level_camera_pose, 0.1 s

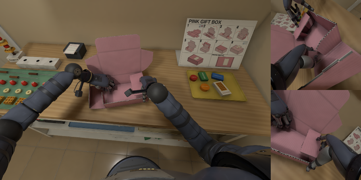R 42 520 379, -6 98 19, -9 -19 98, 73, tips 16 -13 123, 22 107 124, 6 43 74, -12 78 122, -21 39 60. L -186 581 425, -7 97 22, -99 -5 -13, 5, tips 21 -61 114, 22 -74 125, 4 -90 125, -12 -91 121, -27 -92 108. Base. Head -8 54. Camera 602, 0 81 59, 100 0 0
R511630345494598519491481598073t500500500i500500500m500500500r500500500l500500500 L453645356493597522401495487005t500500500i500500500m500500500r500500500l500500500 B500500500 E500500

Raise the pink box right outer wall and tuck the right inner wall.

R511635344498600506487494599059t500501500i501492502r500501500 L454650355491598520401492490000t498483487i500519496
